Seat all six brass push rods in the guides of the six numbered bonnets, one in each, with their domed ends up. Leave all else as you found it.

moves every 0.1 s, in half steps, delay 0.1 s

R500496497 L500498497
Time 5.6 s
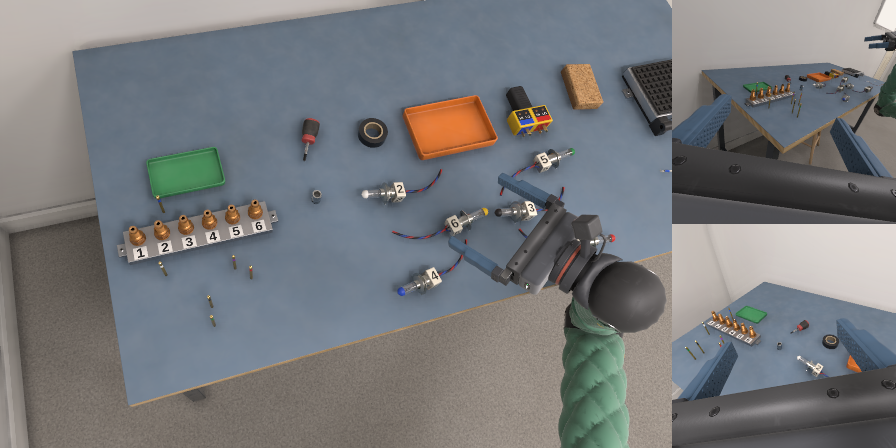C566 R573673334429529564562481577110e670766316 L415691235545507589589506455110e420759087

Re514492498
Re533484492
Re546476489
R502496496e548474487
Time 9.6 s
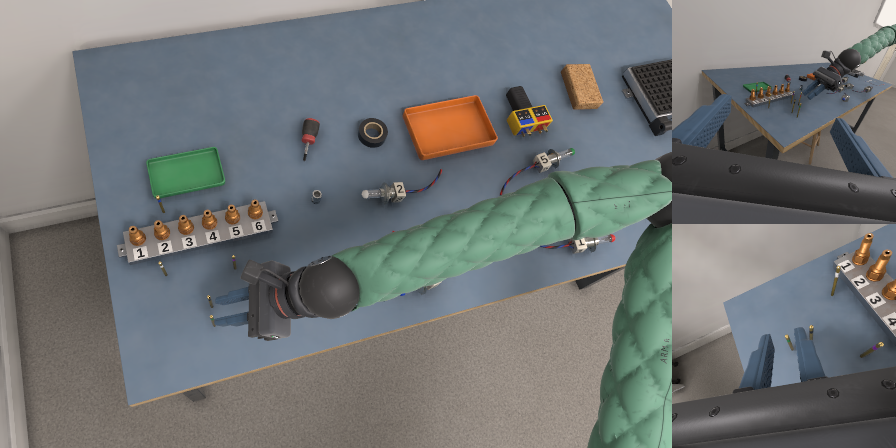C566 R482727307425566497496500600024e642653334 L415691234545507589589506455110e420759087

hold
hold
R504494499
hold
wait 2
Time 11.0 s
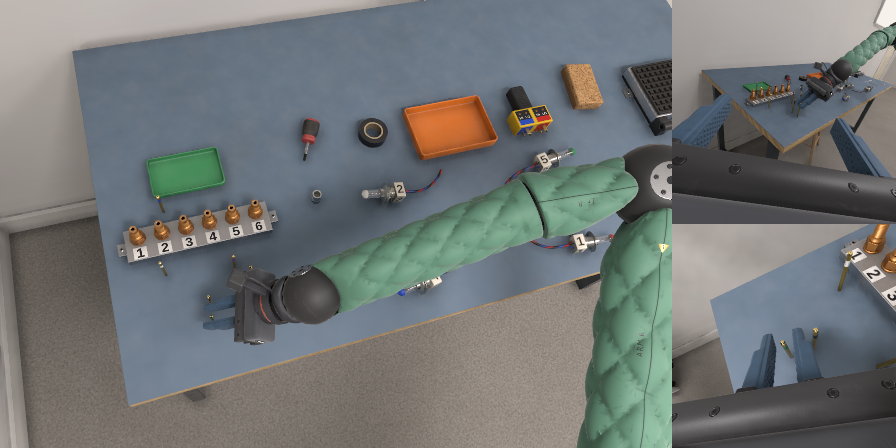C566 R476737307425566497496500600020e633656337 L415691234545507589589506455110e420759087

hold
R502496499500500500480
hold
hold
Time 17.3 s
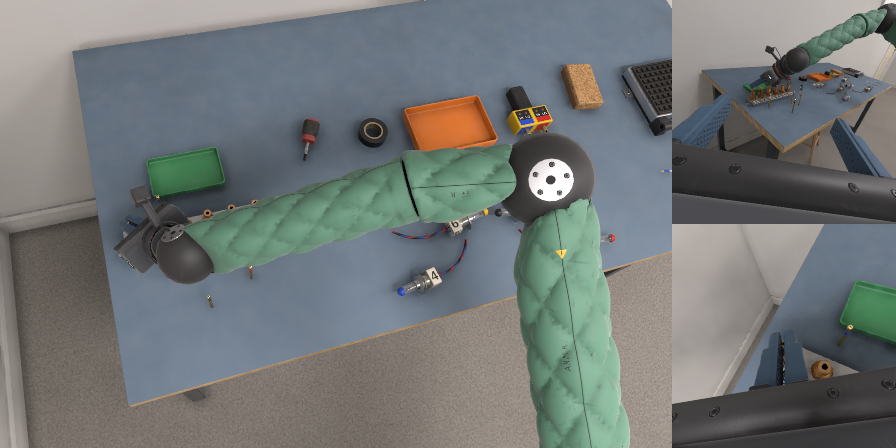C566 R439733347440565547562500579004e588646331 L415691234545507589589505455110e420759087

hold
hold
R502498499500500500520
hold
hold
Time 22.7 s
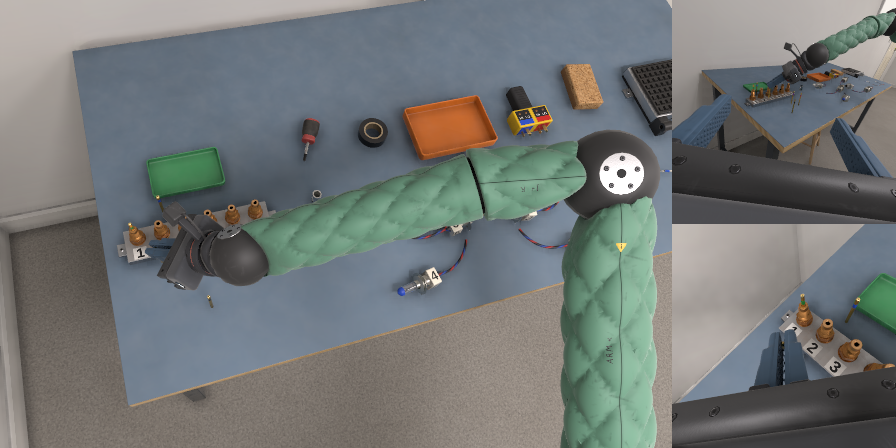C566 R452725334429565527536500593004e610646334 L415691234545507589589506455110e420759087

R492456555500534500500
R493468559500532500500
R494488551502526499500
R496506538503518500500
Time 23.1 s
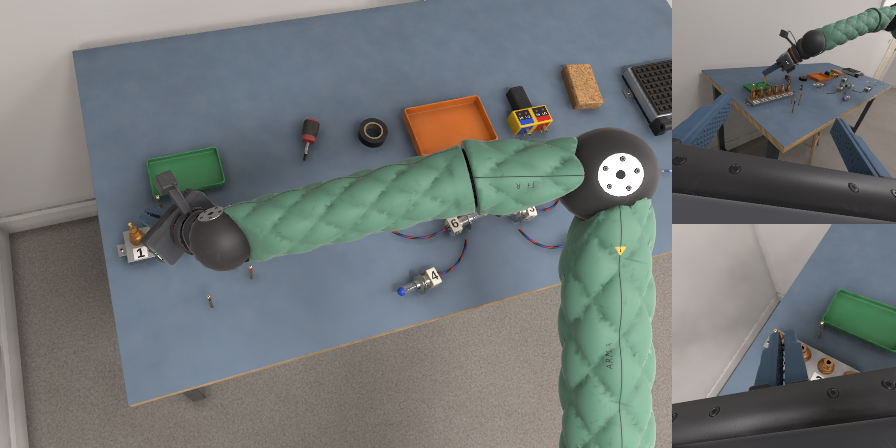C566 R450718346438566542557500583004e606641332 L415691234545507589589505455110e420759087

R499514523501510502500
R501514510
R503508503
hold
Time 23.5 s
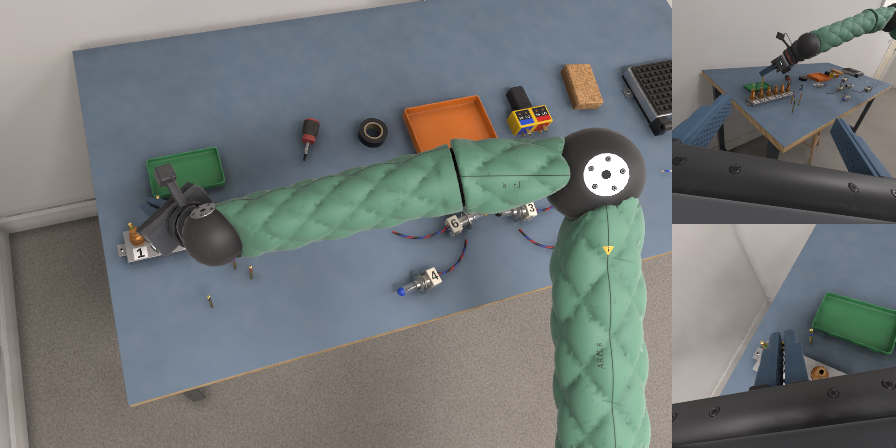C566 R449721350440565547562500579004e602642332 L415691234545507589589505455110e420759087

R502498499
hold
R502498499
R502500499
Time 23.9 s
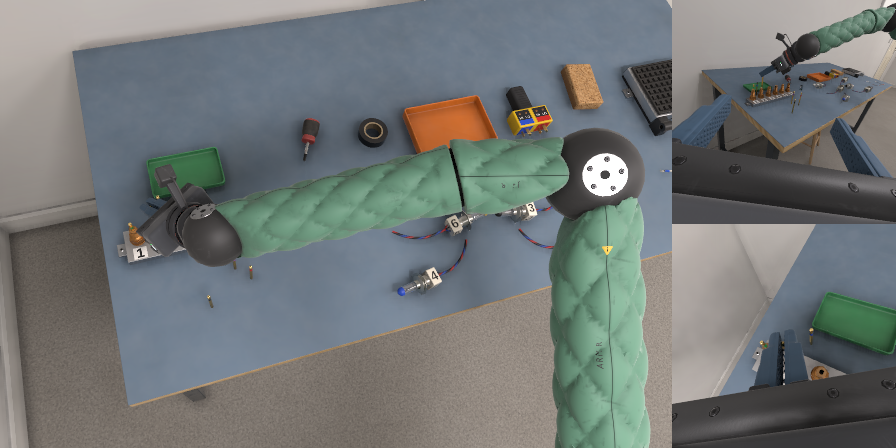C566 R449721350440565547562500579004e602642332 L415691234545507589589505455110e420759087

R502504499
R502506499
R502506499
R503506500
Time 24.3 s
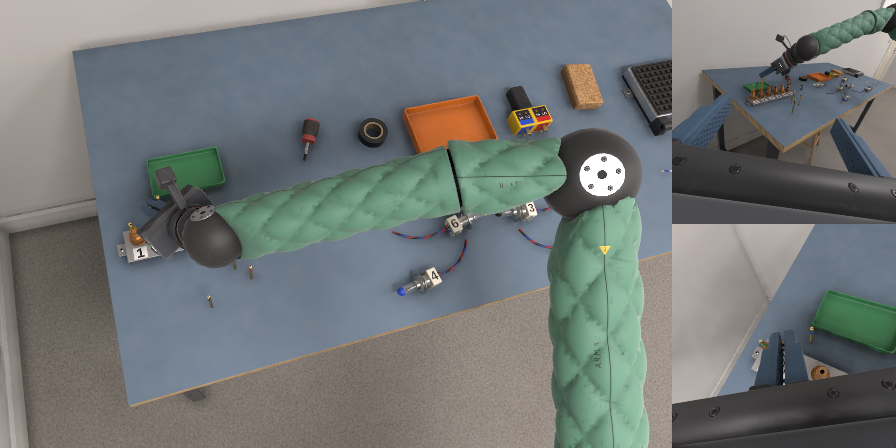C566 R449722350440565547562500579004e602643332 L415691234545507589589505455110e420759087

R502508499
R502504499
hold
hold
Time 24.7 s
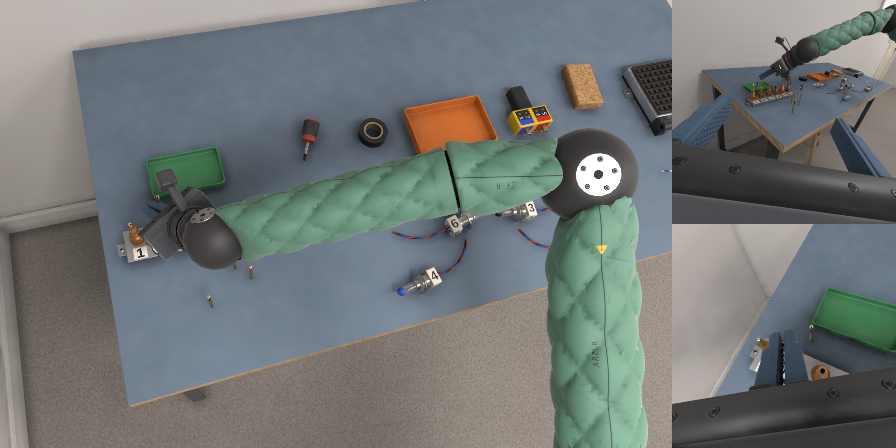C566 R449724350441565547562500579004e601644332 L415691234545507589589505455110e420759087

R502510499
R502526499
R502536499
R503536500
R503528500
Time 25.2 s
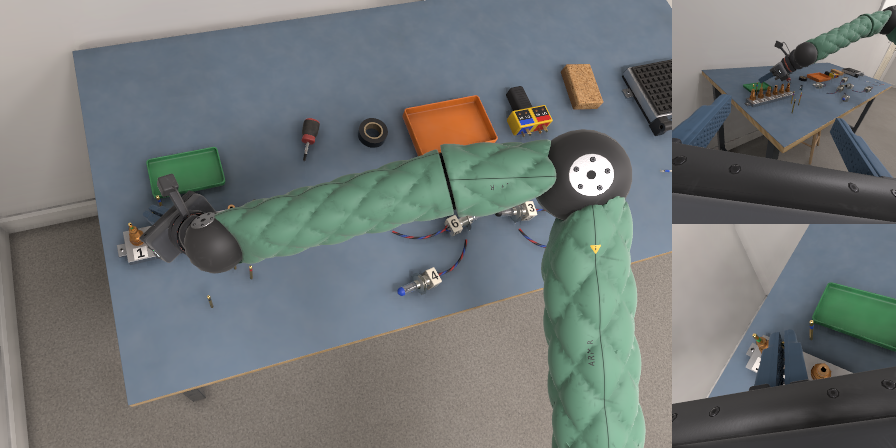C566 R449729350441565547562500579004e600646333 L415691234545507589589505455110e420759087

R502518499
R502508499
hold
hold
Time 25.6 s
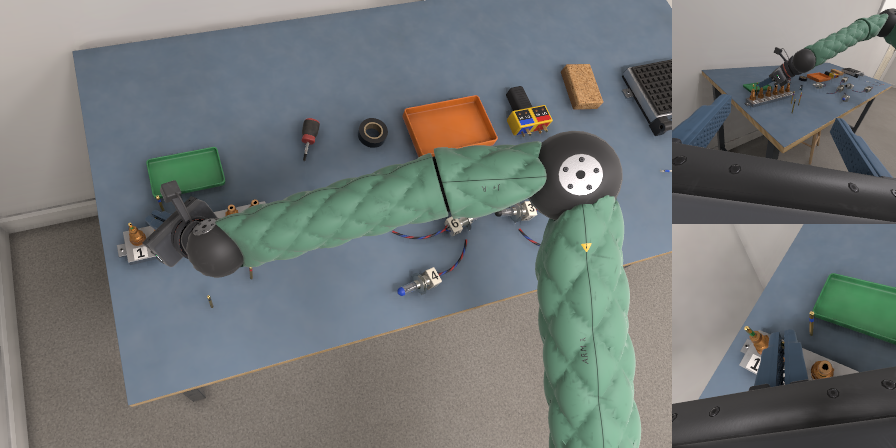C566 R449734350440565547562500579004e599648334 L415691234545507589589506455110e420759087

hold
R502498499500500500500
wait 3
R502498499500500500520
hold
hold
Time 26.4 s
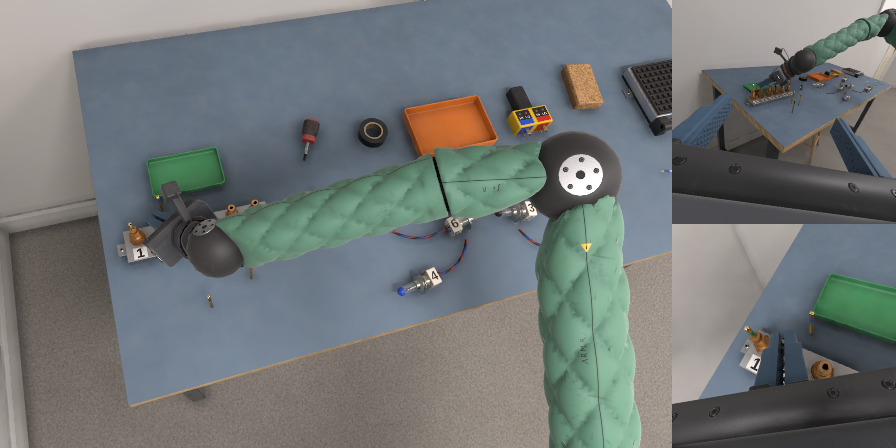C566 R449734350440565547562500579004e599648334 L415691234545507589589505455110e420759087

hold
hold
hold
R504488499500498500500
R507468499500494500500
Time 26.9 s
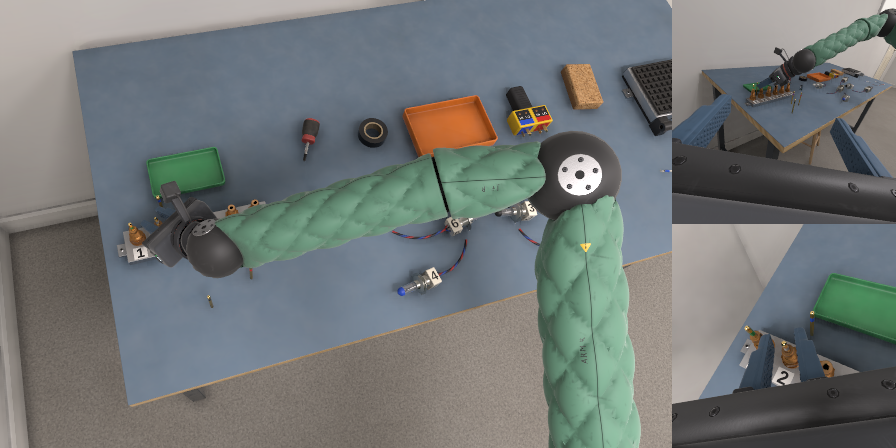C566 R449734350440565547562500579024e599648334 L415691234545507589589505455110e420759087

R510452499499486498500
R511452504499474498500
R511462512500466500500
R511478525500464500500
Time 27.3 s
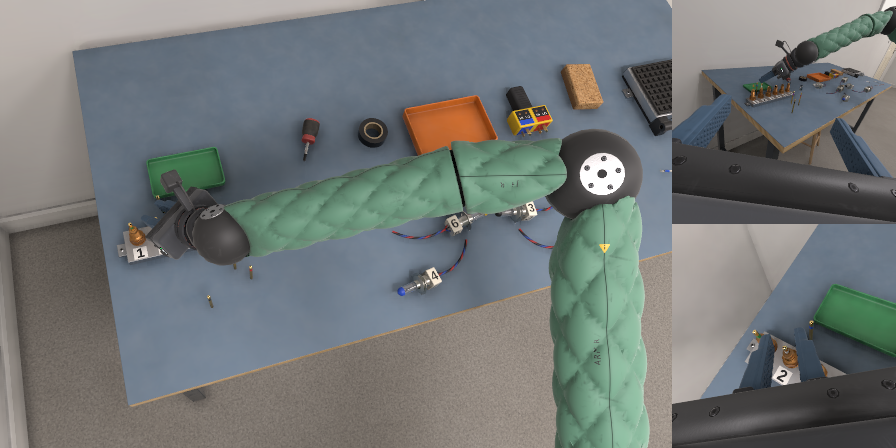C566 R450726350436566540553500585024e605645333 L415691234545507589589506455110e420759087

R509492529500464500500
R508502530500464500500
R507508529500466500500
R507518526500472500500
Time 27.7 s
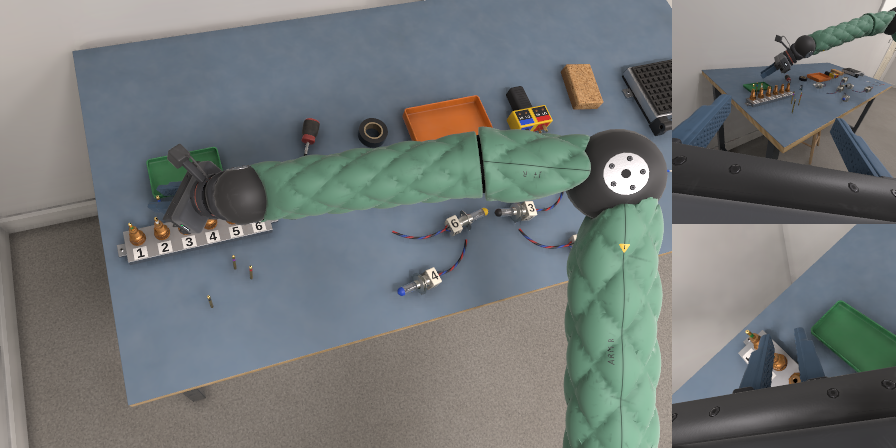C566 R452724356428566522529499596024e611645333 L415691234545507589589505455110e420759087

R506524522500480500500
R505516512500488500500
hold
hold
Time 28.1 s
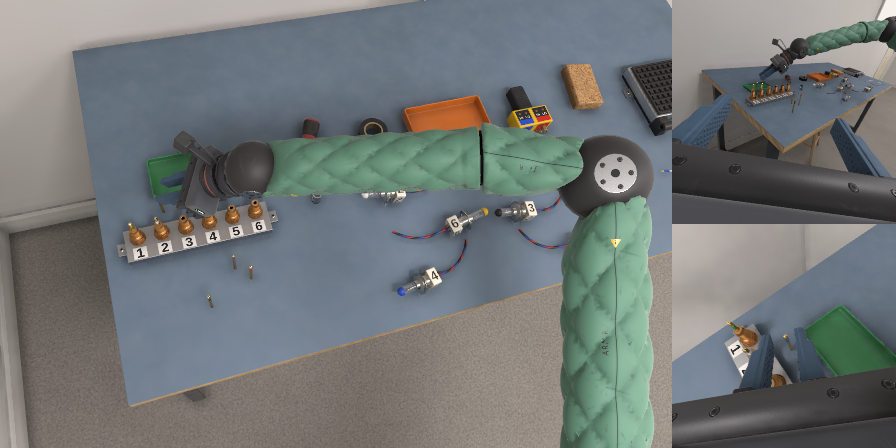C566 R453729361426566510514500599024e614654338 L415691235545507589589505455110e420759087

hold
hold
hold
R500498497
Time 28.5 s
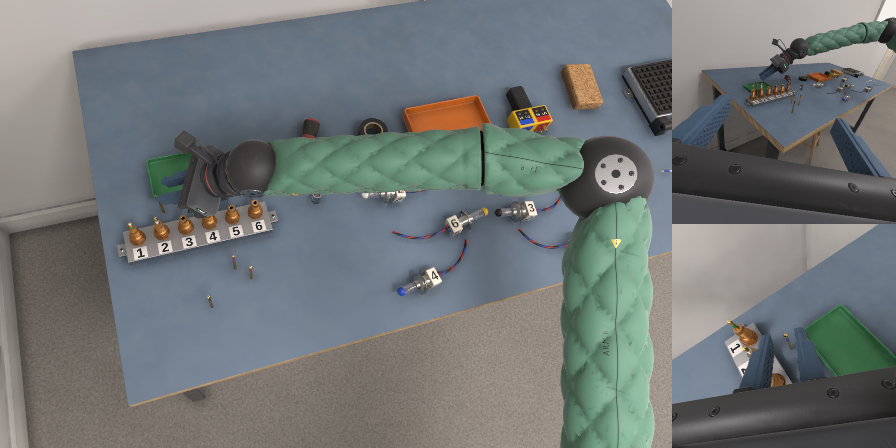C566 R453728361426566510513500599024e615655338 L415691235545507589589505455110e420759087

R499498496
hold
hold
R500500497500500500496
R492516499
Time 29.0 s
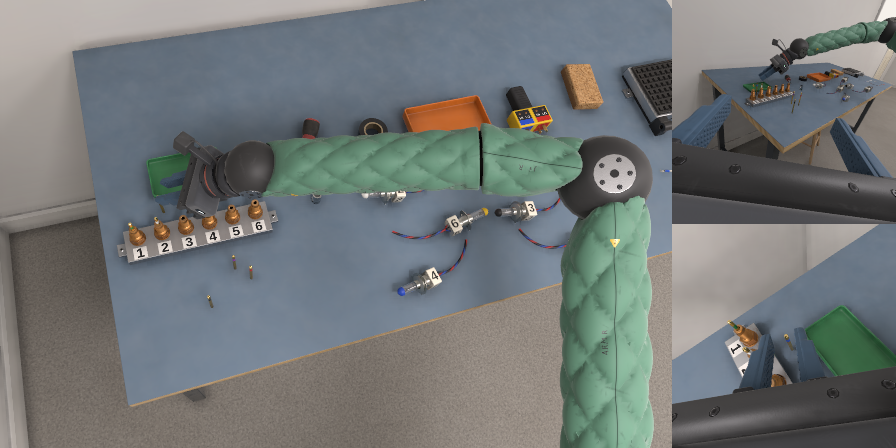C566 R453729361426566510513500599024e614655338 L415691234545507589589505455110e420759087

R480532502
R479534500
R484526500
R490518498
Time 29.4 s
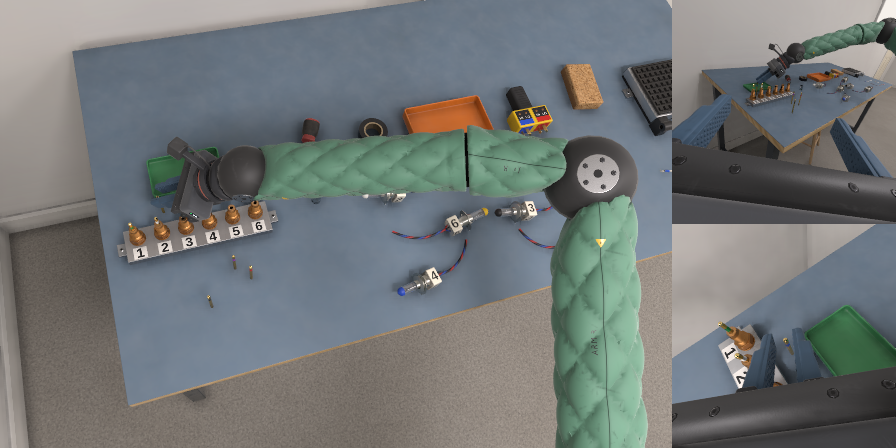C566 R449734361426566510513500599020e609656338 L415691235545507589589505455110e420759087

R494512500
R499504498
hold
hold
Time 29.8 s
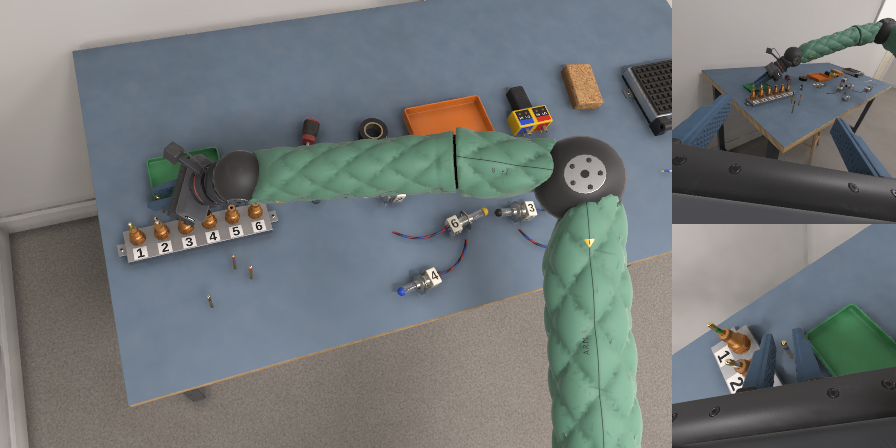C566 R447738361426566510513500599020e607656338 L415691234545507589589506455110e420759087

R502498499500500500480
hold
hold
hold
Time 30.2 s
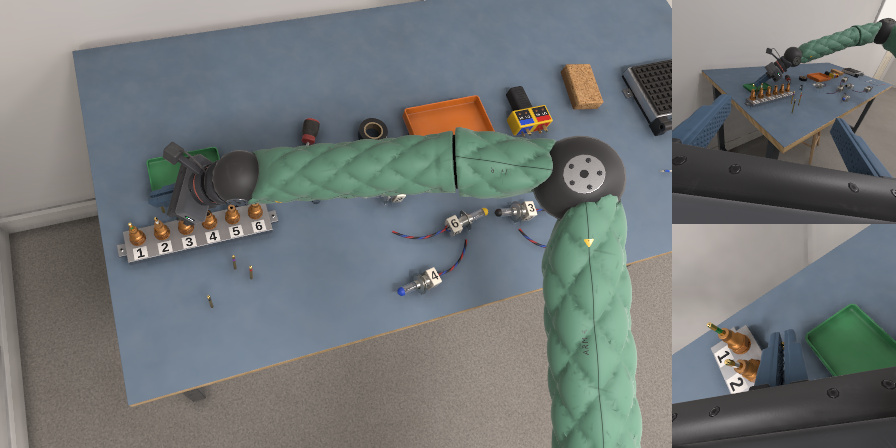C566 R447738361426566510513500599004e606657338 L415691234545507589589505455110e420759087

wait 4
R503496497
hold
hold
R502496499
hold
R503492497
R504474499501506502500e488488495
R506454498500514500500e484462485
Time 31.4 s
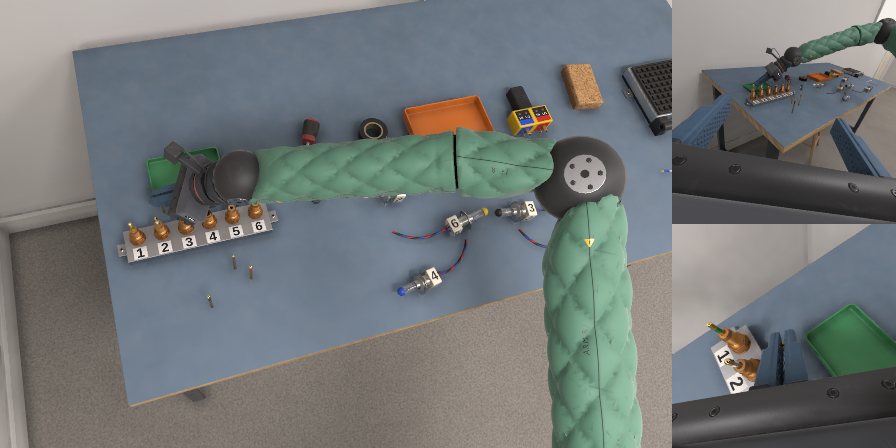C566 R448738361426566510513500599004e607657338 L415691234545507589589505455110e420759087

R508440493500524500500e474430470
R513436491500532500500e470414460
R521440487502536499500e477426462
R525448483500536497500e485448471
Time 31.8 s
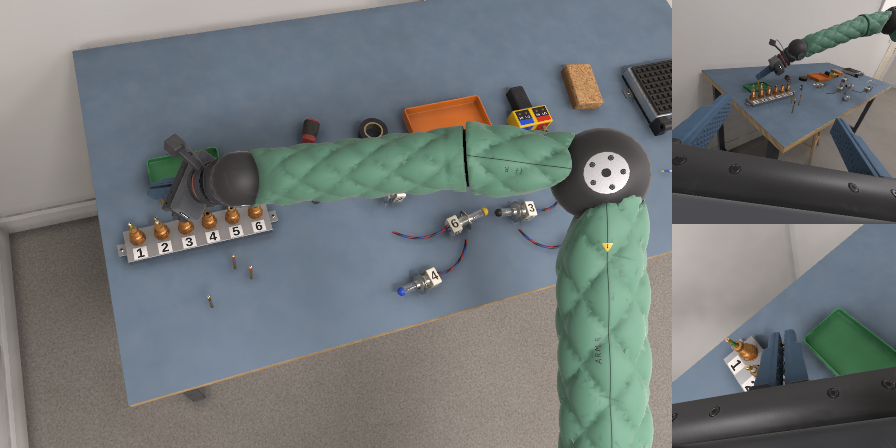C566 R449727361428566521528500596004e606642332 L415691234545507589589506455110e420759087

R531460478499536498500
R538466474500536500500
R538484474500530500500
R533502477500522500500
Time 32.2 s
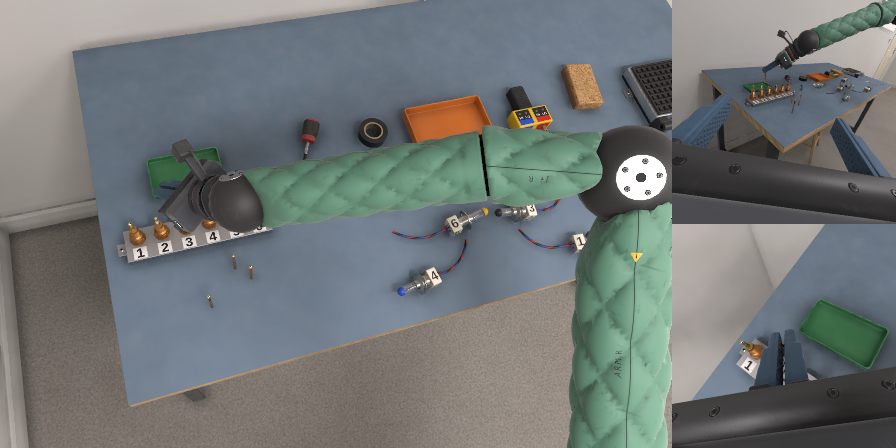C566 R455718356436566539553500585004e608633327 L415691234545507589589505455110e420759087

R521514484500512500500
R509518492500506500500
hold
R502502499
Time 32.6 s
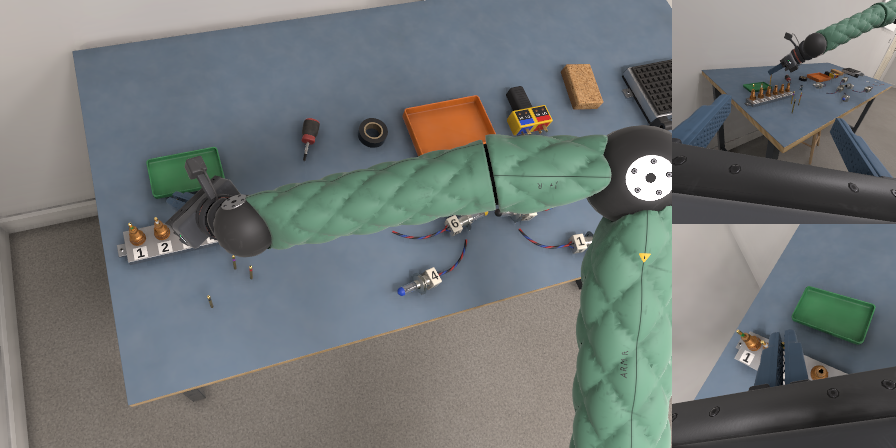C566 R460721353441566546562500579004e609633327 L415691234545507589589505455110e420759087

hold
hold
R502500499
R500504500
R501506502
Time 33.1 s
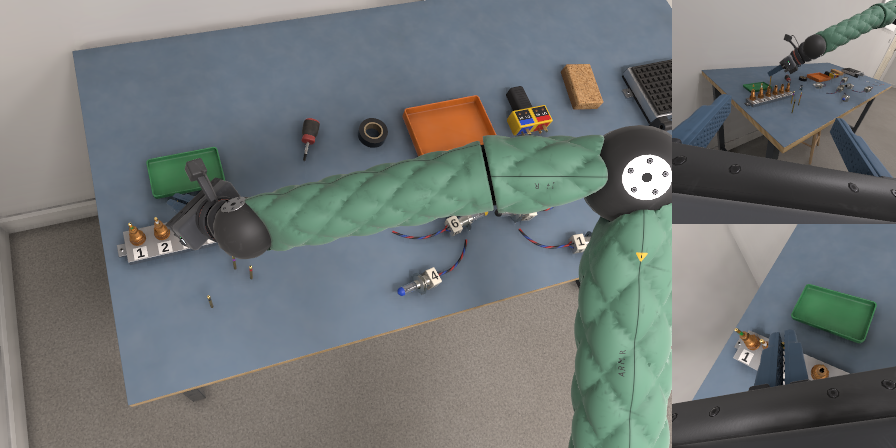C566 R460722353441566546562500579004e609633328 L415691234545507589589506455110e420759087

R501506502
R502506499
R503506497
R503504497
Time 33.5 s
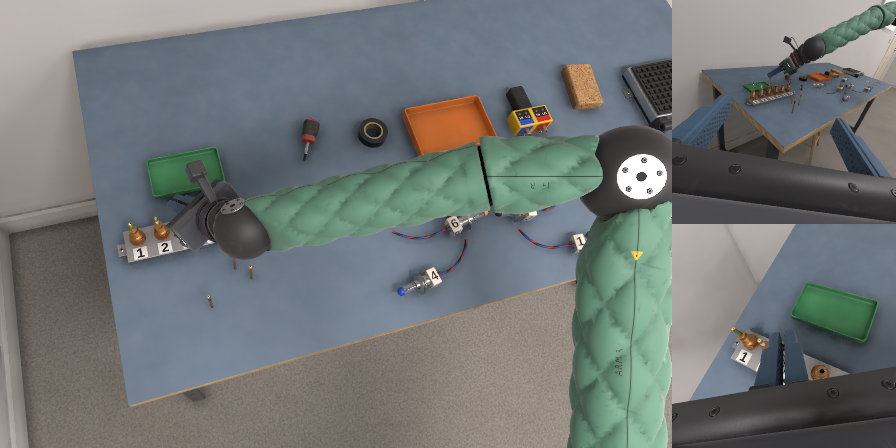C566 R460724353441566546562500579004e608634328 L415691234545507589589505455110e420759087

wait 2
R502496499
R502498499
R502512499
R502526499
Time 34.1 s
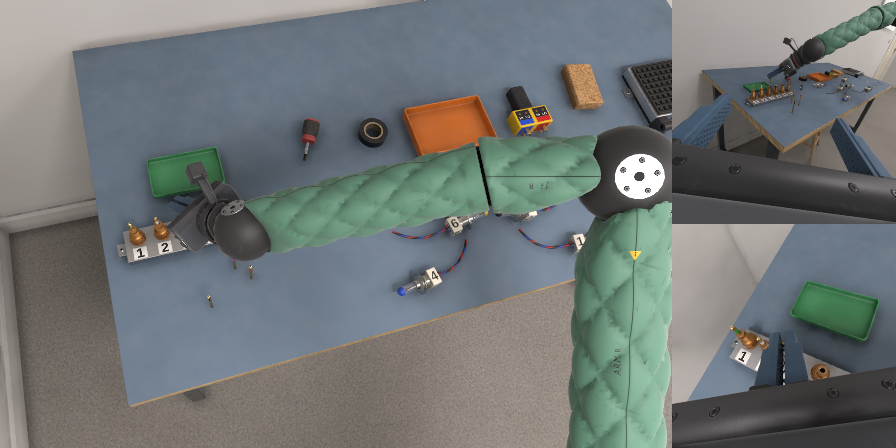C566 R460724353441566546562500579004e608635328 L415691234545507589589506455110e420759087

R502536499
R502536499
R503530497
R503520497
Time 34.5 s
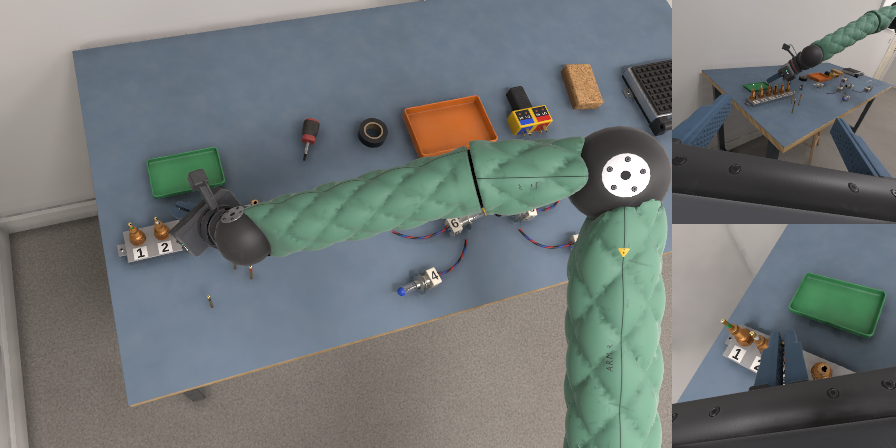C566 R460731353441566546562500579004e607639330 L415691234545507589589505455110e420759087

R503508497
hold
hold
hold
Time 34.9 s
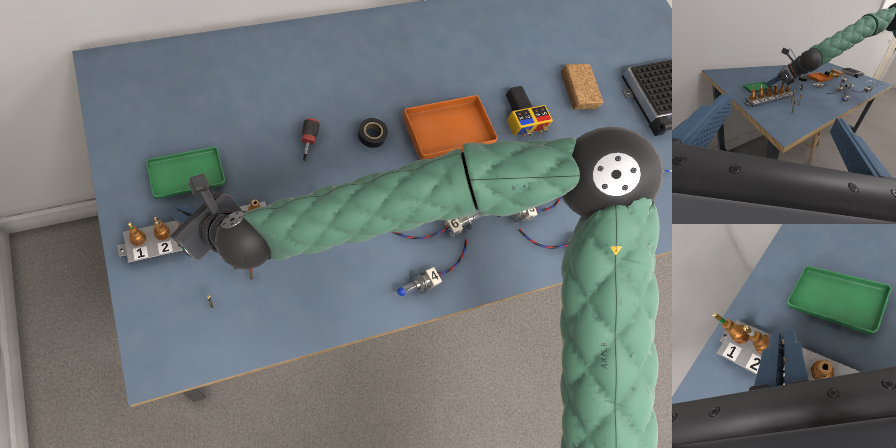C566 R460734353441566546562500579004e606640331 L415691234545507589589505455110e420759087

R502498499
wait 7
R502498499500500500520
hold
hold
hold
R503490497
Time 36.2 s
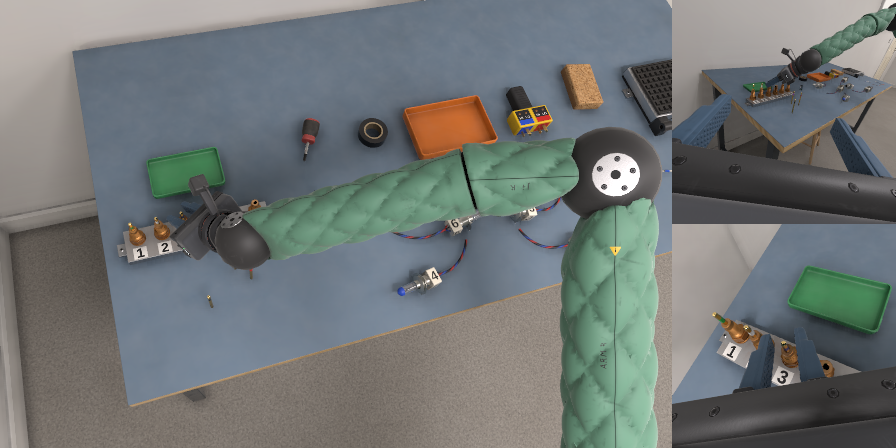C566 R460734353441566546562500579024e606640331 L415691234545507589589505455110e420759087

R511470488
R520452474500496500500
R531448451500484500500
R541456432500472500500
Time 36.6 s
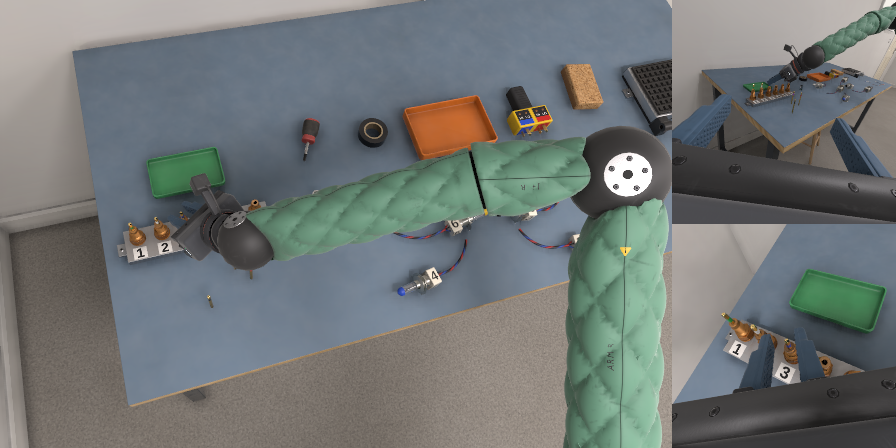C566 R461729351441566546561500579024e609638330 L415691234545507589589505455110e420759087

R542474426501466502500
R537490427501464502500
R536502426500462500500e536498495
R536504426498462501500e530492492
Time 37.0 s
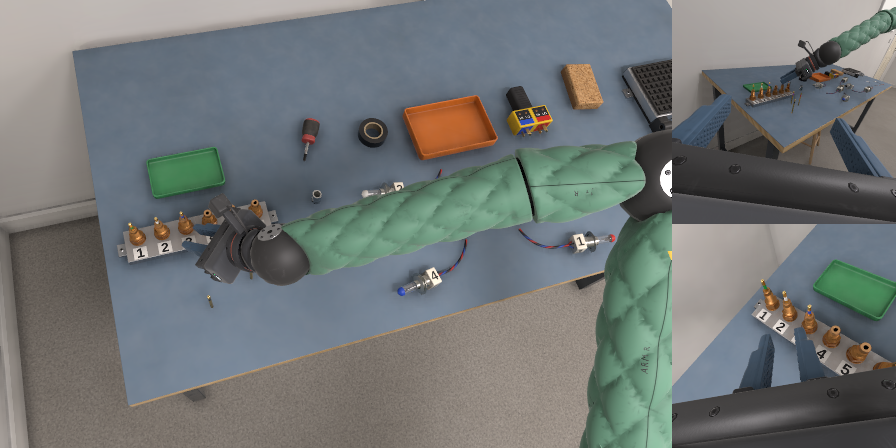C566 R469723336431565532541499591024e623636329 L415691234545507589589506455110e420759087

R539510423498464501500e527494495
R537514427500468500500e519498497
R531518438500476500500e510506502
R522518459500488500500e500512506
